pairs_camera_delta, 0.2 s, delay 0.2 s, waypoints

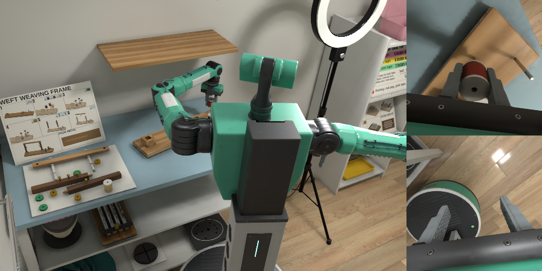R 521 134 1832, -5 81 58, 99 10 -4, 76. L 42 -170 2065, -5 81 58, 94 23 -25, 34. Base. Camera 1151, 5 -81 -58

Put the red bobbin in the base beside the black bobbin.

R: position x=-1 y=+0 z=+0 rotation rx=-0.1 ry=+0.3 rz=+0.2 | L: position x=+0 y=+3 z=+2 rotation rx=+0.0 ry=+0.1 rz=+0.1 grip=-34 | base forward=+0 left=-1 turn_left=+0.0
